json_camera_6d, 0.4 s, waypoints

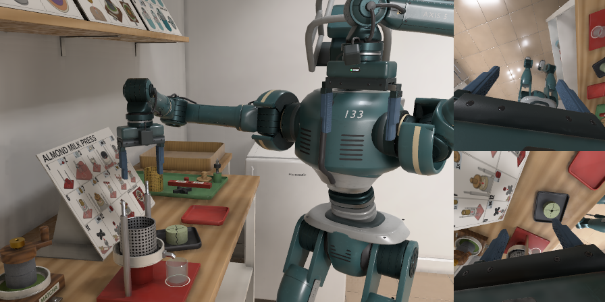R -218 54 1112, 1 98 20, 85 -11 52, 85. L 235 -39 776, 0 98 22, -76 -14 63, 110. Base. Camera 491, 0 -98 -21
{"right": {"position": [-0.218, 0.054, 1.112], "rotation": [-0.530, -0.161, 0.833, 0.848, -0.112, 0.518], "gripper": 0.085}, "left": {"position": [0.235, -0.039, 0.776], "rotation": [-0.649, 0.166, -0.743, -0.761, -0.138, 0.634], "gripper": 0.110}, "base": [0.000, 0.000, 0.000]}

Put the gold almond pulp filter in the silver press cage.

{"right": {"position": [-0.236, 0.028, 1.261], "rotation": [-0.530, -0.169, 0.831, 0.848, -0.111, 0.518], "gripper": 0.085}, "left": {"position": [0.235, -0.039, 0.776], "rotation": [-0.649, 0.165, -0.743, -0.761, -0.137, 0.634], "gripper": 0.110}, "base": [0.000, 0.000, 0.000]}
